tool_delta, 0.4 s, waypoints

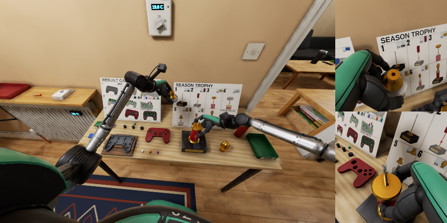R 153 492 359, -57 80 -18, -30 0 95, 41, tips 15 18 124, 24 74 125, 6 74 125, -10 41 62, -21 39 55. L 19 346 458, 58 81 -6, -10 -1 -99, 34, tips 15 -13 124, 15 -79 125, 6 -45 63, -10 -43 56, -22 -42 51. Base. Camera 627, -1 70 72, 100 1 0

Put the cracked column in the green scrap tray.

R527499463500500500485t502514497i499491498m500493498r500501496l500501497 L500500500500500500485t501485498i502515498m500500500r500501500l501500500 B500500500
